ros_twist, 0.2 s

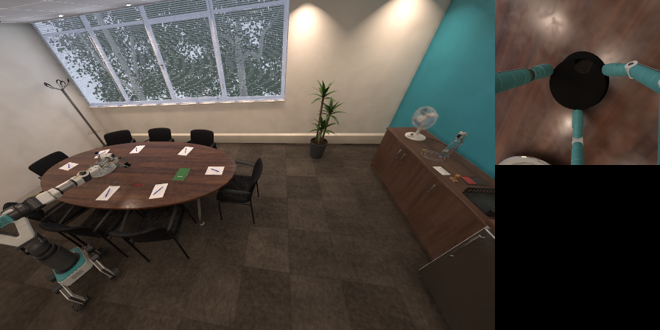R 485 -994 22, 22 -46 -86, -37 77 -51, 69, tips 0 -41 199, 36 21 199, -35 20 199. Base. Camera -1958 -563 1298, 48 -60 -63, -82 -56 -9

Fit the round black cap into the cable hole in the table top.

twist: {linear: {x: 0.000, y: -0.001, z: -0.003}, angular: {x: 0.00, y: 0.00, z: 0.00}}
gripper: {position: 0.071}
thumb: {thumb_x: 0.000, thumb_y: -0.014, thumb_z: 0.002}
index: {index_x: 0.014, index_y: 0.013, index_z: 0.001}
middle: {middle_x: -0.010, middle_y: 0.003, middle_z: 0.000}
cmd_vel: {linear: {x: 0.000, y: 0.000}, angular: {z: 0.00}}
